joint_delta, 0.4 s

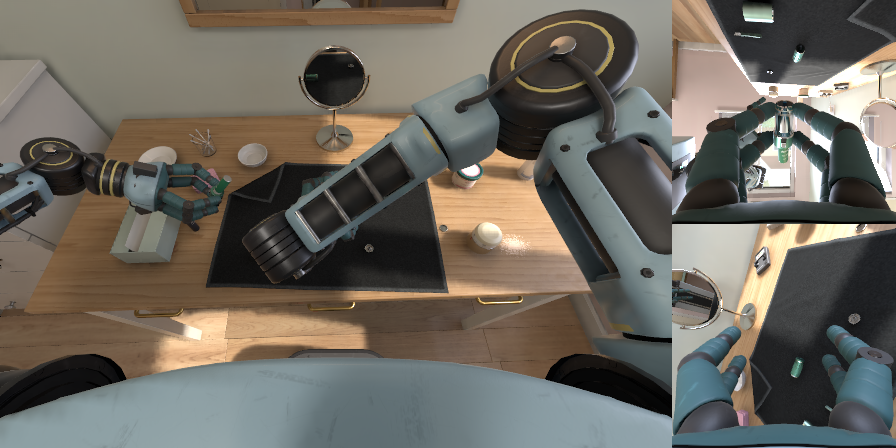R joints 101 -5 -116 112 -121 100 107, 415 1 176, 70 -31 -64, -71 -34 -62, 89, tips 19 -53 131, 19 53 131, -19 54 131, -19 -53 131. L joints 22 80 -38 104 -39 61 1, 421 236 191, 8 -87 -48, 99 11 -2, 14, tips 19 15 130, 19 -15 130, -19 -17 130, -19 16 130. Torso joints 686. Base. Head 0 60. Camera 119 2 618, 49 0 -87, 0 -100 0

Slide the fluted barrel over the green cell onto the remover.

R463546534436541416432465t500519500i500482500m500482500r500518500 L500500500500500500500486t500485494i500528484m500528486r500469482 B500500500 E499500
